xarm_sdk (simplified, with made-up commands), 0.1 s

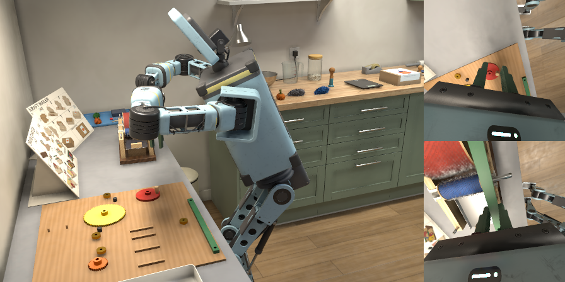R 465 -216 979, 3 -2 -100, -97 -25 -3, 19. L 365 121 1003, 0 0 -100, -95 30 0, 29. Base. Camera 59 1692 1620, 5 -93 -36, -100 -4 -4
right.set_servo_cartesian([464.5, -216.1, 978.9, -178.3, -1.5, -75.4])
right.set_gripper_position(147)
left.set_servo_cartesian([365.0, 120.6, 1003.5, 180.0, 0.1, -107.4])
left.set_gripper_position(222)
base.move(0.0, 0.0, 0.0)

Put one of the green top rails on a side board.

right.set_servo_cartesian([462.2, -215.3, 974.9, -177.8, -2.3, -74.9])
right.set_gripper_position(3)
left.set_servo_cartesian([364.9, 120.7, 1003.5, 180.0, 0.1, -107.4])
base.move(0.1, -0.1, 0.0)
